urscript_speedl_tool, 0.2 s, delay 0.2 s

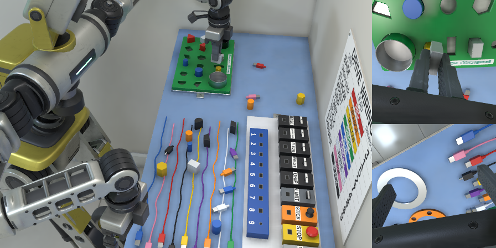R -120 818 522, 0 100 0, 36 0 93, 110. L 100 865 1240, 0 100 0, 39 0 92, 13. Base. Camera 1800, 0 69 72, 100 0 0

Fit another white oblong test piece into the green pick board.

speedl(in_tool([0.000, 0.000, 0.000, 0.00, 0.00, 0.00]), a=5) # right
rq_move(0) # right
speedl(in_tool([-0.009, 0.023, 0.015, -0.02, -0.01, -0.21]), a=5) # left
rq_move(255) # left
set_base([0.000, 0.000, 0.00])
